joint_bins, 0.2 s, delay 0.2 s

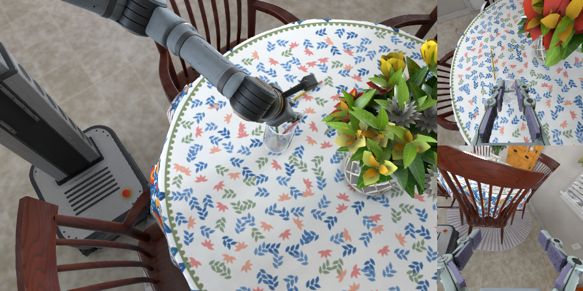R joints 35 33 49 87 -90 72, 599 -325 263, 30 82 -48, 95 -20 26, 106. L joints 15 43 80 7 -93 68, 468 597 225, -1 56 -83, 98 -16 -12, 22. Torso joints 828. Camera 716 248 997, -33 19 -93, 56 83 -3

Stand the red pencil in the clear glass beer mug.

128 128 128 128 128 128 255 118 121 147 102 125 136 149 128
